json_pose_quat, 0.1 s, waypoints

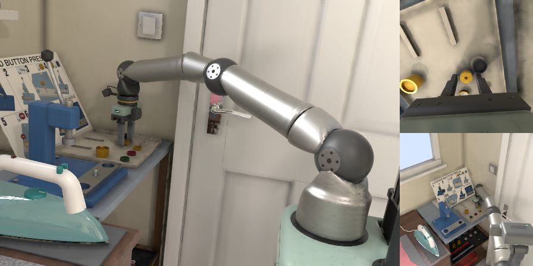R 661 -372 23, 0 0 -100, -20 -98 0, 43. Base. Camera 193 852 445, 17 -95 -28, -97 -21 11
{"arm": {"position": [0.661, -0.372, 0.023], "rotation": [0.001, 0.995, -0.099, -0.001], "gripper": 0.043}, "base": [0.000, 0.000, 0.000]}

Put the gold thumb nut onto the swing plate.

{"arm": {"position": [0.661, -0.372, 0.024], "rotation": [0.000, 0.995, -0.104, -0.001], "gripper": 0.000}}
